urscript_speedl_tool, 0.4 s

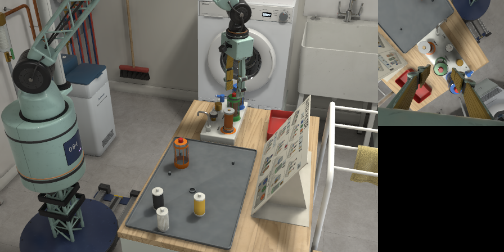R 182 847 1556, 0 100 0, -46 0 89, 74. Base. Camera 1035, -1 55 83, 100 2 0

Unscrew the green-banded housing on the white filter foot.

speedl(in_tool([0.001, 0.000, 0.087, 0.00, 0.00, 0.00]), a=5)
rq_move(148)
set_base([0.000, 0.000, 0.000])
